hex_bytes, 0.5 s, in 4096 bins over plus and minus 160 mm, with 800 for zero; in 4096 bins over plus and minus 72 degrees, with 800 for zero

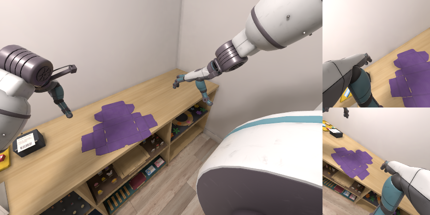R 147 377 531, 0 100 0, -69 0 73, 119, tips 22 -45 130, 30 160 131, 6 160 132. L -424 362 439, 0 100 0, 69 0 -73, 119, tips 21 45 130, 30 -160 131, 6 -160 132. Base. Head -43 40. Camera 720, 0 64 77, 100 0 0

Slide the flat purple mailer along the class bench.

8008008008008008000008008008008008008008008008008008008008008008000008008008008008008008008008007F24297EB800800
